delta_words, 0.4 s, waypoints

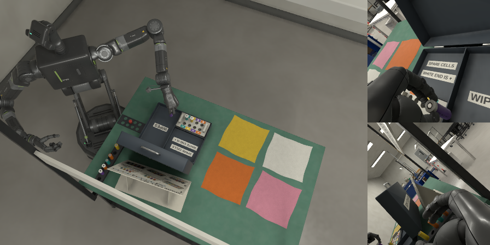R -741 1574 673, 92 0 39, 39 0 -92, 36, tips 15 21 124, 24 72 125, 6 72 125, -10 40 66, -21 39 60. L -100 1606 880, 3 100 -1, -41 3 91, 13, tips 15 -32 124, 24 -60 126, 6 -59 125, -10 -43 56, -22 -42 51. Base. Camera 2564, -1 90 45, 100 1 0

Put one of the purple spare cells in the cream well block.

R right 0 close 1t500500500i500500500m500500500r500500500l500500500 L right 161 down 4 near 20 tipnear 2 ccw 1 tipright 6 close 12t504484495i498511496m500504498r500500500l500500500 B500500500
